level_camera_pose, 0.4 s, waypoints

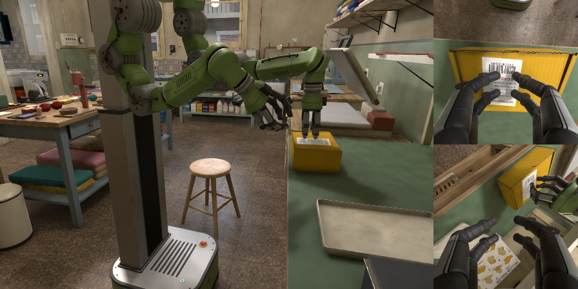R 191 198 783, 72 67 18, 39 -61 69, 27, tips 18 -22 146, 18 22 146, -18 21 147, -18 -21 147. L 338 291 957, 4 100 -3, 21 2 98, 19, tips 18 18 147, 18 -17 146, -18 -17 147, -18 17 146. Base. Camera 1218, 0 33 94, 100 0 0
R548550446572567518539439569027t500500500i500500500m500500500r500500500 L585573489504600497521502598019t500500500i500500500m500500500r500500500 B500500500

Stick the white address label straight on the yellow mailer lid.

R548552444576552539532418548028 L584577489503600498521502598019i500499500
